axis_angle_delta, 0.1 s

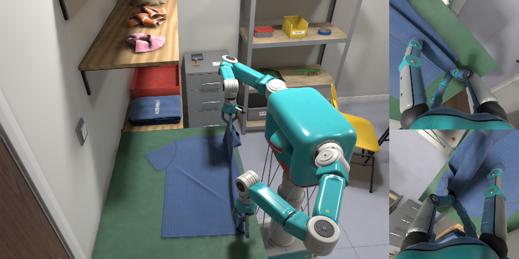R 306 -228 196, 0 1 -100, 99 -16 0, 0, tips 0 -7 121, 83 0 119, 0 4 119, -83 0 119. L 378 293 93, -1 0 -100, -99 15 1, 0, tips 0 -1 121, 75 0 122, 0 -13 121, -84 0 118. Base. Camera 655 985 1112, -10 -79 -61, -99 16 -4

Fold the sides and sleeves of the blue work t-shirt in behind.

right position: 0.0 1.0 0.0; rotation: 0.00 0.03 1.00 2.0; thumb: 0.0 1.9 -1.4; index: 0.1 0.0 -0.2; middle: 0.0 -2.5 -2.1; ring: -0.2 0.0 -0.2
left position: -2.0 1.2 0.0; rotation: -0.01 0.02 1.00 2.2; thumb: 0.0 -2.1 -1.8; index: 0.0 0.0 0.0; middle: 0.0 3.1 -2.3; ring: -0.1 0.0 -0.1
base: 0.8 0.1 -1.7
